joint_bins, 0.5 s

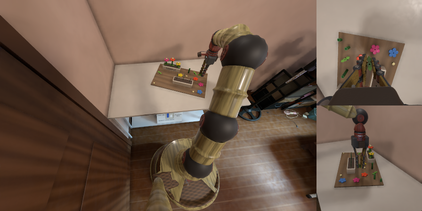R joints 27 29 9 77 0 65 80, 632 -305 114, 0 -1 -100, -96 28 0, 13. Torso joints 14. Camera 43 175 730, 50 -9 -86, -18 -98 0

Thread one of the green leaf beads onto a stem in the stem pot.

106 104 134 152 129 121 187 0 128
